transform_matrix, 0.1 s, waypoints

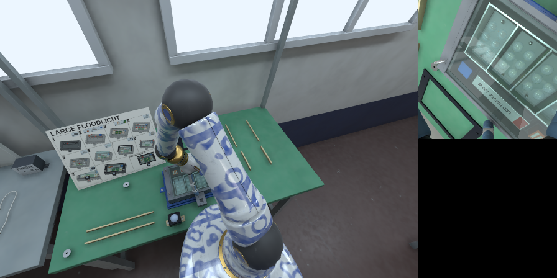R 416 38 884, 0 -51 -86, -2 86 -51, 142, tips 0 -103 132, 92 55 131, -92 55 131. Base. Camera 13 129 1605, 61 -19 -77, -29 -96 0
matrix: -1.000 -0.020 0.004 0.416 -0.019 0.858 -0.513 0.038 0.007 -0.513 -0.859 0.884; gripper: 0.142; thumb: 0.000 -0.103 0.132; index: 0.092 0.055 0.131; middle: -0.092 0.055 0.131
base: 0.000 0.000 0.000

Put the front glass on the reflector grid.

matrix: -1.000 -0.020 0.007 0.415 -0.021 0.856 -0.517 0.036 0.005 -0.517 -0.856 0.884; index: 0.090 0.053 0.133; middle: -0.089 0.052 0.133
base: 0.000 0.000 -0.001
